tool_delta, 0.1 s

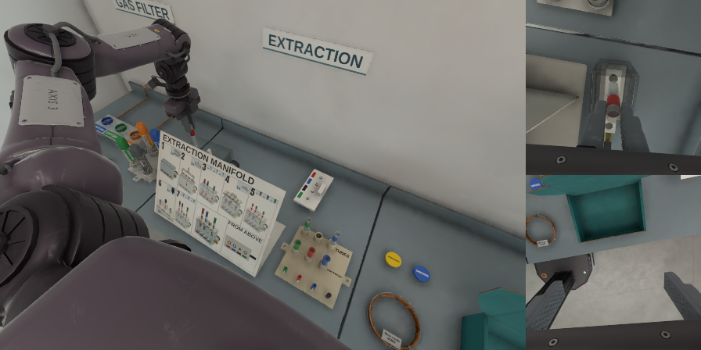R 567 247 -120, 0 100 0, 81 0 -59, 110. L -248 521 614, 0 100 0, 44 0 90, 15. Base. Head 36 52. Camera 725, 0 79 61, 100 0 0

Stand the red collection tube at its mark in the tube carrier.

R500500500500500500500 L500500516500500500496 B500500500 E500500
